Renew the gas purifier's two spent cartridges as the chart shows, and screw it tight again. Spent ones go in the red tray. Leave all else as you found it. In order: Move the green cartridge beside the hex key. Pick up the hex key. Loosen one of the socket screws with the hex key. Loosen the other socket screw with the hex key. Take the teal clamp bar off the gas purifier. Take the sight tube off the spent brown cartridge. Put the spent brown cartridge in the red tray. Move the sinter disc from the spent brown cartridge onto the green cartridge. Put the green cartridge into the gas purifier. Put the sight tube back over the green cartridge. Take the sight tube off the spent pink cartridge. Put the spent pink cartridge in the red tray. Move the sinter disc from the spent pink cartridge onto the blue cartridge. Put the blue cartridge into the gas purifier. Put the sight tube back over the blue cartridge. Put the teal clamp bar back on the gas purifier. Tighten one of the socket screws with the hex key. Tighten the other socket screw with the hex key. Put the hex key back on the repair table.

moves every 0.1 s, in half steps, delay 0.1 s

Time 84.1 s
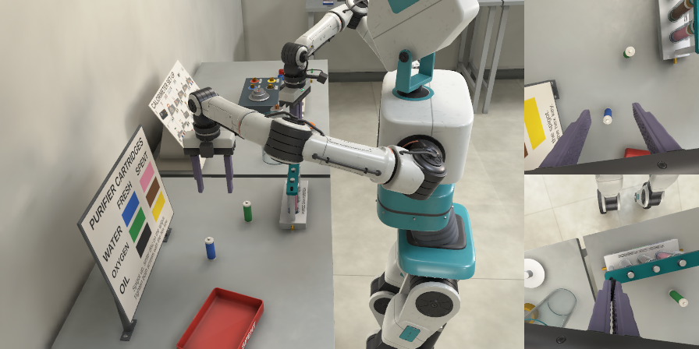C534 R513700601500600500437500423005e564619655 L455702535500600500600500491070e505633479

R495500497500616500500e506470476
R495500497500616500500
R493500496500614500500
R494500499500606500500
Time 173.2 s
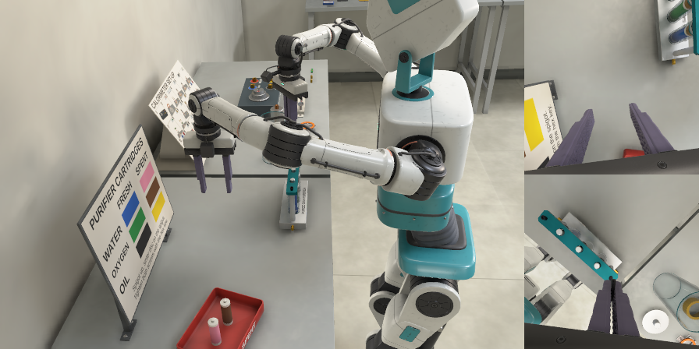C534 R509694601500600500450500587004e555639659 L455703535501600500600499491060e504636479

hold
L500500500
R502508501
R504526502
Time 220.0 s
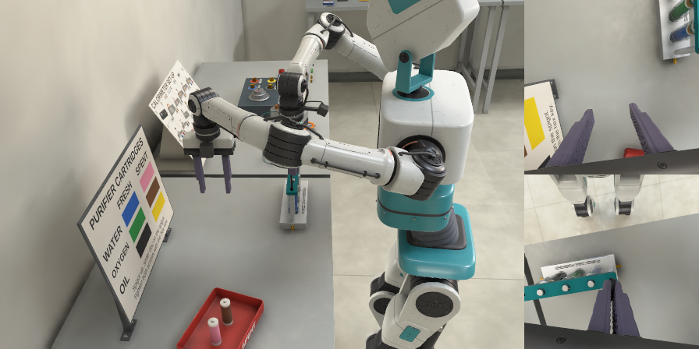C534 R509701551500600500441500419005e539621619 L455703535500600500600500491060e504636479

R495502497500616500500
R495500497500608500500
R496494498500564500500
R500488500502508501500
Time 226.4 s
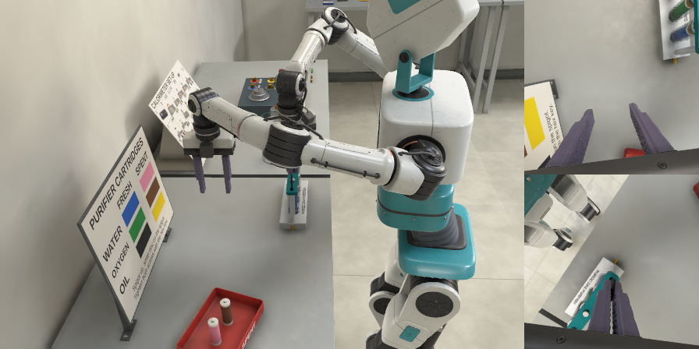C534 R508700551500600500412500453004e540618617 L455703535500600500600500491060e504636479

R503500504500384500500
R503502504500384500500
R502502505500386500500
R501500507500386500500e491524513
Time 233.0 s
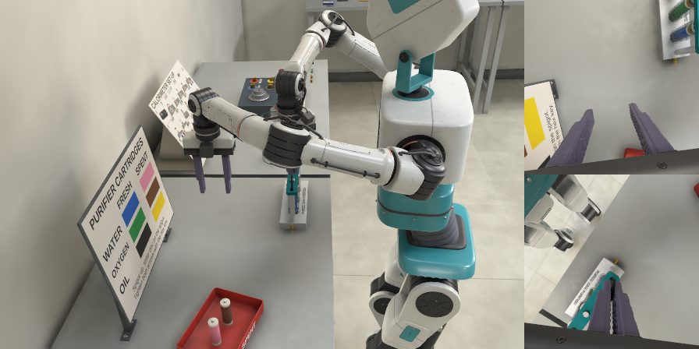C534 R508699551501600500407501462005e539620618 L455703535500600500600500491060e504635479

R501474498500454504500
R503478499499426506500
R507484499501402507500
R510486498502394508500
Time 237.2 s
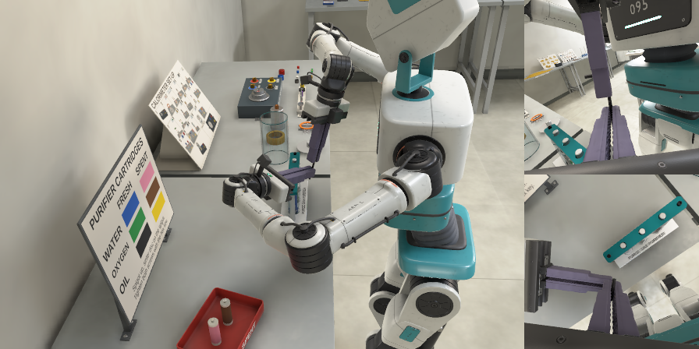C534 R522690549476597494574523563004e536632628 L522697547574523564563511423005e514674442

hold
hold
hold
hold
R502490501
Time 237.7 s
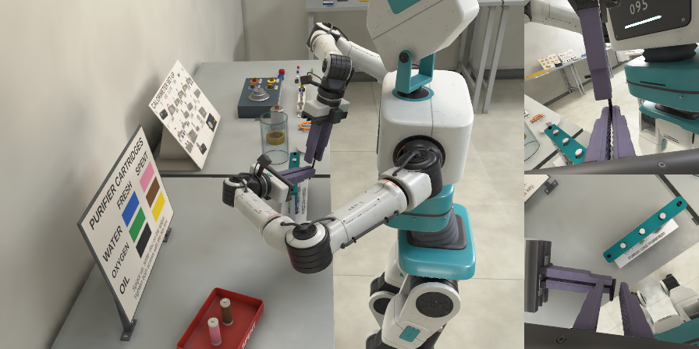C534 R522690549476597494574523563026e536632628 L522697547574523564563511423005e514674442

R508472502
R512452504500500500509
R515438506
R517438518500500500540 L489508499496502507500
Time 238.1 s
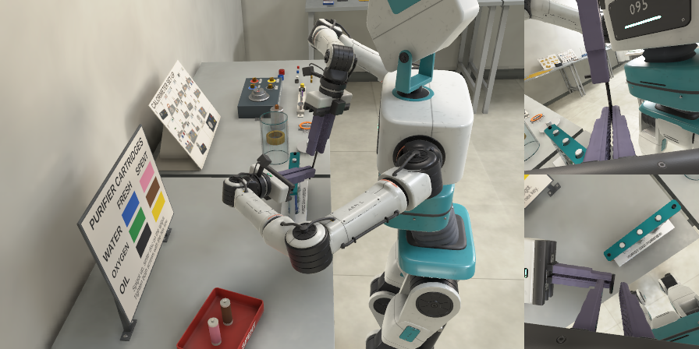C534 R525680550476597494574523563026e538627628 L522697547574523564563511423005e514674442

R520448540500500500540 L467524494490504519500
R517462559500500500540 L445542489480508533500
R515476567500500500540 L424556485472512544500e470458543
R512486558501500498524 L410564482468512551500e468452551
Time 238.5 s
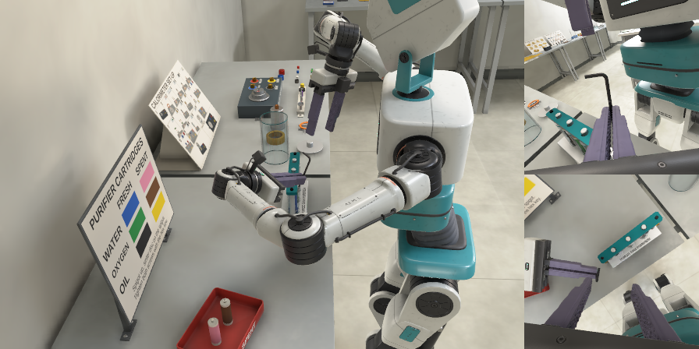C534 R528671561475597493574523563085e544626638 L510706545570547555556513418005e509669448

R510494541 L406568482469512554500e473456551
R504498522 L405570479469512554500
L406570477469512554500
L406572477468514556500
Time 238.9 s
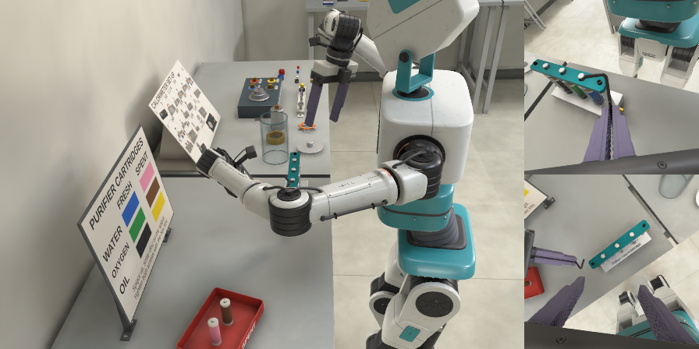C534 R530670567476597493574523564090e546627643 L490721540548581534542512410005e504661459

L407572480468514556500
L413574481469512554500
L419580482469512554500
L439578486474512545500
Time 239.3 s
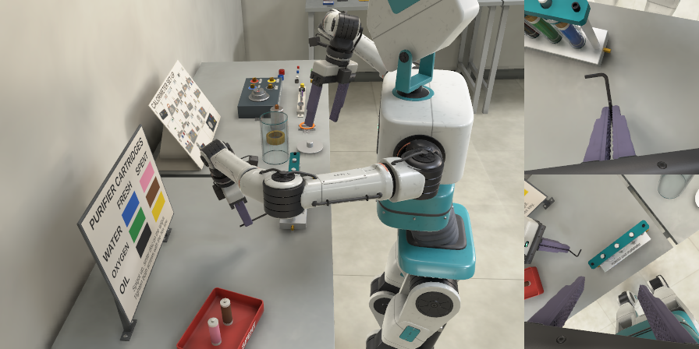C534 R530670567476597494574522563090e546627643 L471737535514599508529504405005e502658468

L468572492484508530500e495506522
L488556496493504517500
L498534499
L500518500500500500517
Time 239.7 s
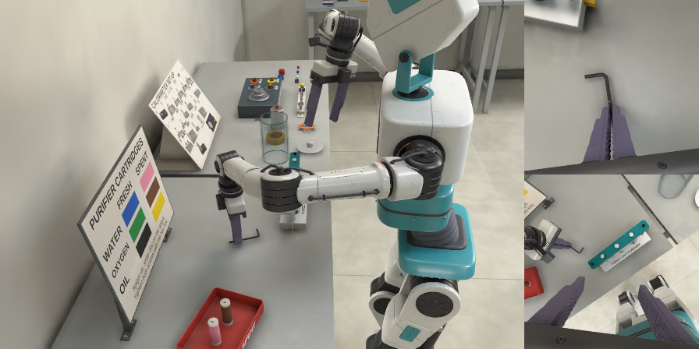C534 R529670567476597494574522563090e546627643 L466749534500600500525500403005e501659471

hold
R502500501
L502500501
hold
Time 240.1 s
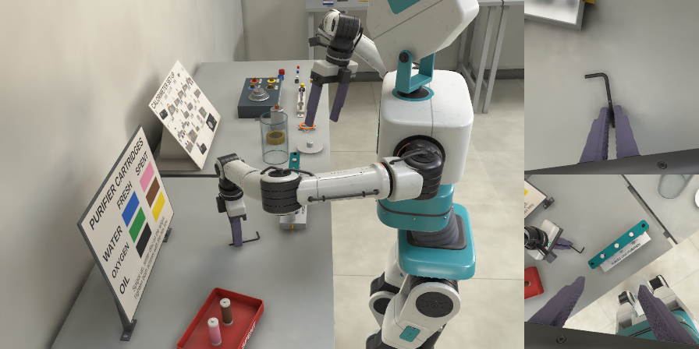C534 R530670567476597494574522564090e546627643 L466750534500600500525500403022e501661471

hold
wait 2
L500478500
L500452500500500500523
L503428499
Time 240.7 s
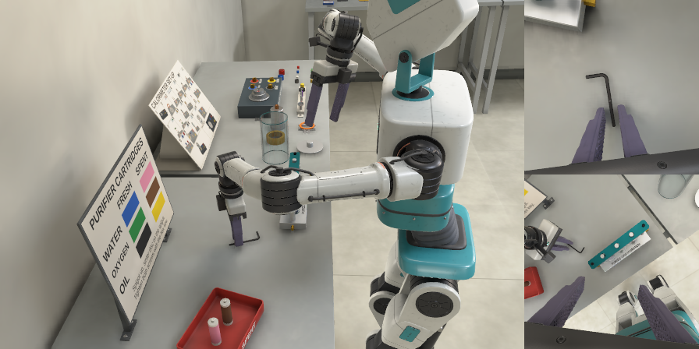C534 R530670567476597494574522563090e546627643 L466747534500600500525500403022e501660471

L507416495500500500540
L515408492500500500540
L524408488498500499540
L532416487498500499540
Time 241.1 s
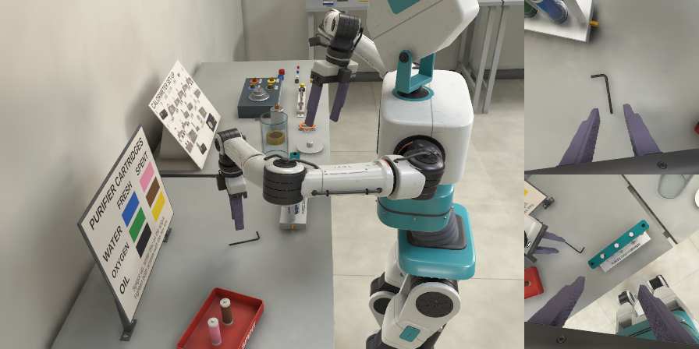C534 R530670567476597494574522563090e546627643 L469728533499600500526501403051e502651467

L533428486500500500529e515460476
L526448489e513470480
L516466491499500497500e507482490
L508484498
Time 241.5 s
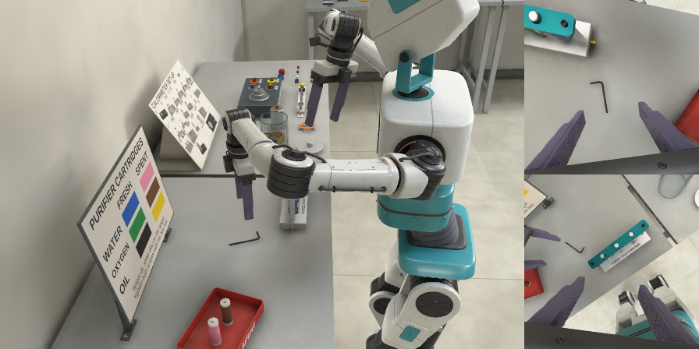C534 R530670567476597494574522564090e546627643 L475713530499600500525500403090e506642461

hold
L500502500
hold
hold
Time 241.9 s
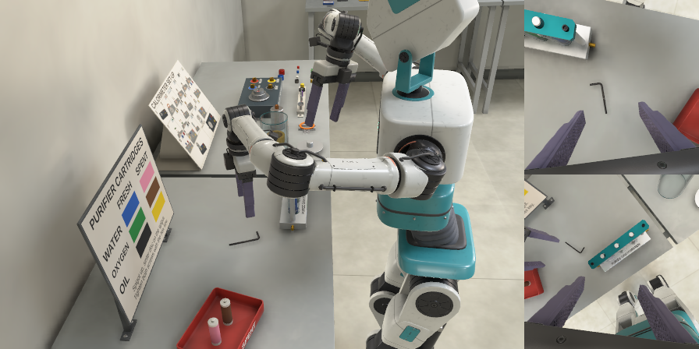C534 R530670567476597494574522563090e546627643 L475713530500600500525500403090e506642462

hold
hold
hold
hold
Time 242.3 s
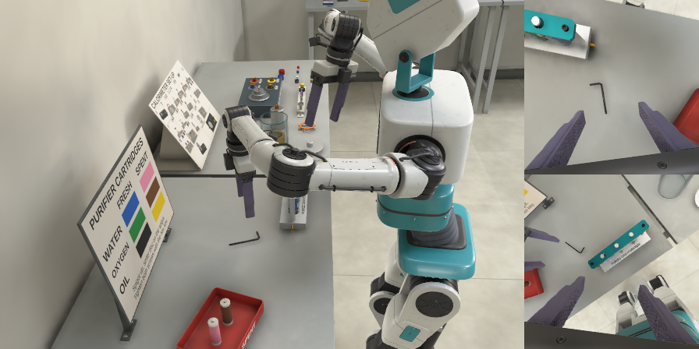C534 R530670567476597494574522563090e546627643 L475713530500600500525500403090e506642462

hold
hold
hold
hold
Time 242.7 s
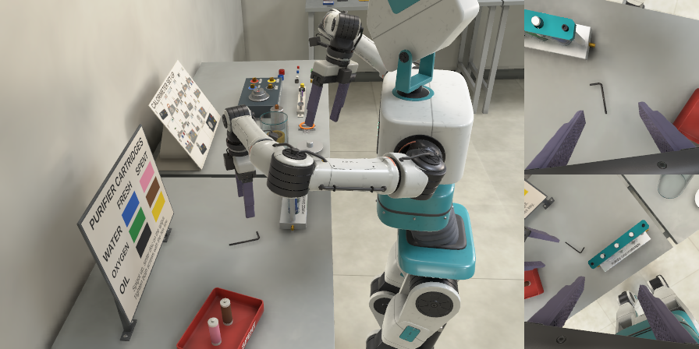C534 R530670567476597494574522563090e546627643 L475713530500600500525500403090e506642462

done
